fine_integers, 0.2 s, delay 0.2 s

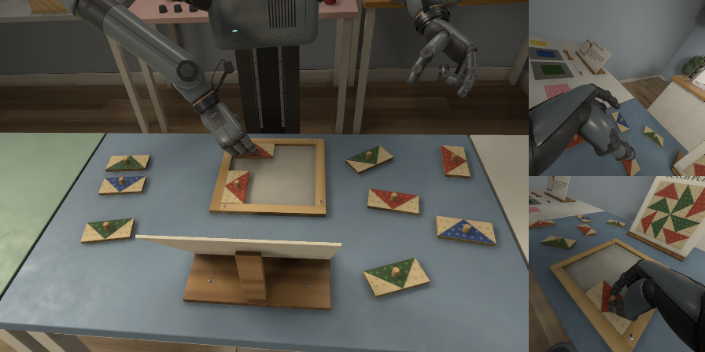R 382 -52 28, -22 41 -89, 95 31 -10, 1, tips 18 35 124, 25 61 126, 6 44 68, -13 41 61. L 470 331 222, 69 -46 -56, -49 -86 11, 51, tips 17 2 124, 27 -88 125, 6 -44 75, -13 -40 67. Camera 1103 20 620, -72 -4 -69, 1 100 -7
38241,-5173,2798,-16067,-21548,-2762,56,1760,3539,12367,2475,6106,12553,560,4386,6823,-1333,4140,6123,47041,33081,22235,24516,-5746,12491,5092,1697,153,12400,2730,-8797,12521,560,-4382,7529,-1310,-4016,6668

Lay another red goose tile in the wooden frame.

40416,-6964,6768,-17646,-20416,-3203,1508,1750,2415,12376,2584,6900,12553,560,4386,7223,-1333,4040,6523,47068,37028,13763,26465,-5401,9947,2763,1701,-1543,12402,2568,-7044,12539,560,-4419,7558,-1301,-4008,6636
